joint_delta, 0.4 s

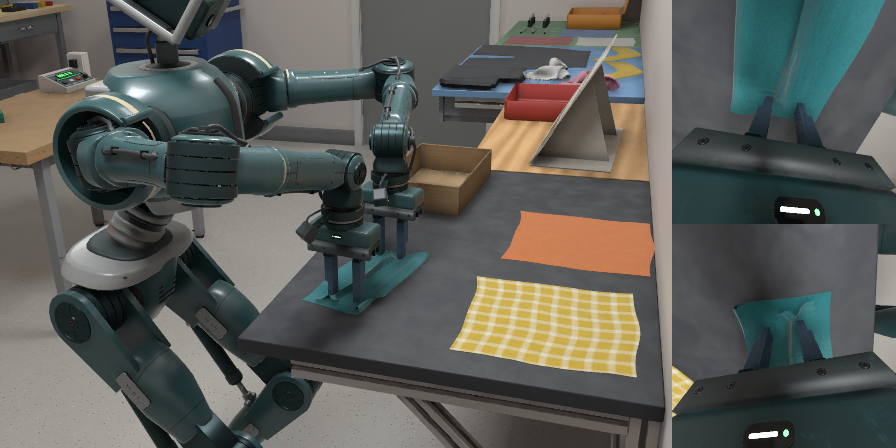R joints 101 32 -110 114 -87 74 -4, 388 -97 794, 0 0 -100, -99 11 0, 35. L joints 92 31 -99 109 89 -82 -20, 408 84 794, 0 0 -100, -99 13 0, 31. Torso joints 263. Base. Camera 800 -1125 1358, -35 86 -37, 93 37 -4

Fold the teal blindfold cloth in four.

R500502499512496499511513 L499504498513496502509512 B500500500
